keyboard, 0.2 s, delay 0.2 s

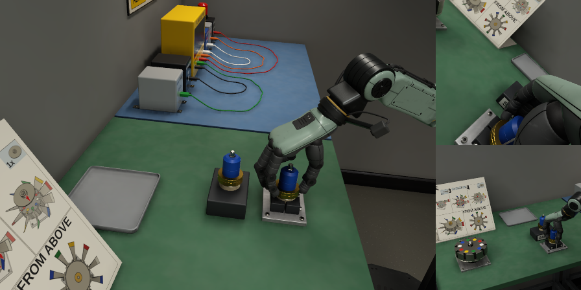R 170 457 619, -1 100 0, -99 -1 -12, 43, tips 24 24 149, 31 85 150, 8 87 150, -14 52 67. Camera 517, 3 51 86, 100 -6 0

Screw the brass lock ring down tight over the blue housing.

> z2 thumb 0 -5 1 index 1 3 1 middle 0 3 1
